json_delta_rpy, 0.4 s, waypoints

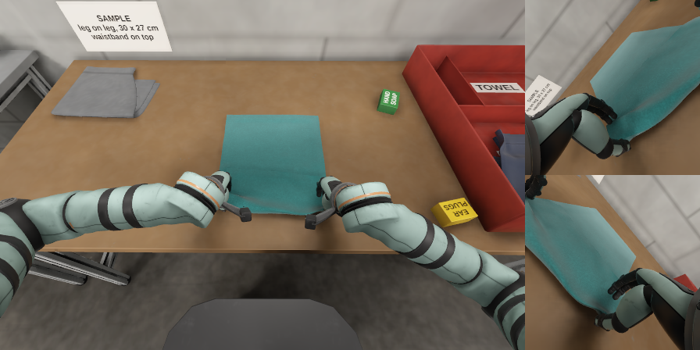R 393 -143 838, 0 0 -100, 100 2 0, 39, tips 13 14 105, 17 65 105, 3 64 105. L 407 89 838, 0 0 -100, -100 3 0, 39, tips 13 -13 104, 17 -65 105, 3 -65 105. Base. Head 0 49. Camera 141 0 1343, 55 0 -84, 0 -100 0

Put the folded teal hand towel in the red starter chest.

{"right": {"position": {"x": 0.0, "y": -0.4, "z": 2.2}, "grip": 0.46, "thumb": {"thumb_x": 0.2, "thumb_y": 0.2, "thumb_z": 0.2}, "index": {"index_x": 0.0, "index_y": -1.0, "index_z": 0.0}, "middle": {"middle_x": -0.1, "middle_y": 0.4, "middle_z": 0.3}}, "left": {"position": {"x": -0.1, "y": -0.1, "z": 2.0}, "grip": 0.46, "thumb": {"thumb_x": 0.0, "thumb_y": -0.9, "thumb_z": 0.1}, "index": {"index_x": 0.0, "index_y": 1.0, "index_z": 0.0}, "middle": {"middle_x": 0.1, "middle_y": 1.4, "middle_z": 0.2}}, "base": {"forward": 0.0, "left": -0.2, "turn_left": 0.0}, "head": {"pan": 0.1, "tilt": -0.1}}
